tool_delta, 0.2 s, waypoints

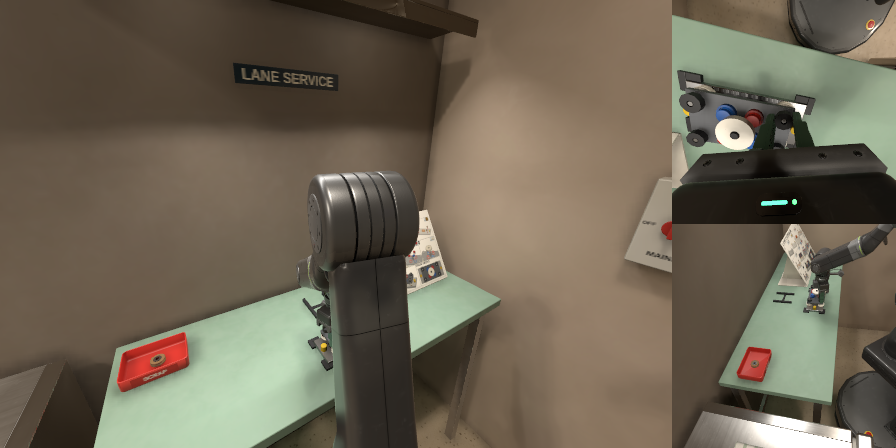R 5 546 557, 0 100 0, -66 0 -75, 24. Base. Camera 606, 0 35 94, 100 0 0

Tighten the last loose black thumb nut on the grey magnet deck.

R501500500500500535515 B500500500
